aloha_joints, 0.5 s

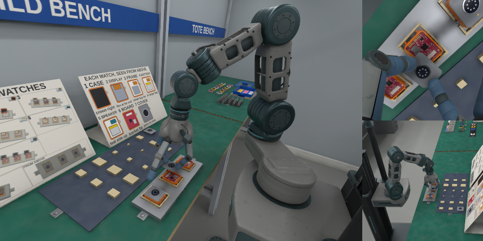R joints 60 -95 8 126 -6 43 42, 387 66 861, 1 10 -100, 100 -4 0, 30, tips 0 -24 158, 116 0 145, 0 24 158, -116 0 145. Torso joints 526. Base. Camera 161 519 1253, 38 -82 -42, -88 -46 9
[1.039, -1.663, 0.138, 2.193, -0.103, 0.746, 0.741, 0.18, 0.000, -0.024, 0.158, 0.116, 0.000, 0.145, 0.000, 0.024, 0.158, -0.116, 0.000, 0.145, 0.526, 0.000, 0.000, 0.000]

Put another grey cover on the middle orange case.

[1.011, -1.725, 0.119, 2.220, -0.096, 0.723, 0.825, 0.09, 0.000, -0.022, 0.157, 0.116, 0.000, 0.145, 0.000, 0.021, 0.157, -0.116, 0.000, 0.145, 0.526, 0.000, 0.000, 0.000]
